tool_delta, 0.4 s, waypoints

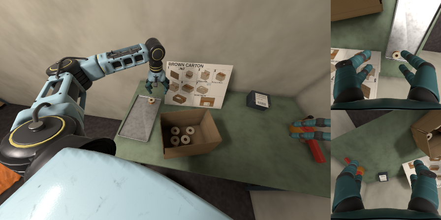R 437 301 110, 8 96 27, -88 -6 47, 112, tips 18 -66 131, 19 67 131, -19 66 131, -19 -66 131. L -41 442 452, 0 100 3, -100 0 3, 61, tips 18 39 131, 19 -39 131, -19 -40 131, -19 39 131. Base. Head 29 54. Camera 679, 0 82 58, 100 0 0

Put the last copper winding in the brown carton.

R500500500t500500500i500500500m500500500r500500500 L404565536500503512499i500500500m500500500r500500500 B500500500
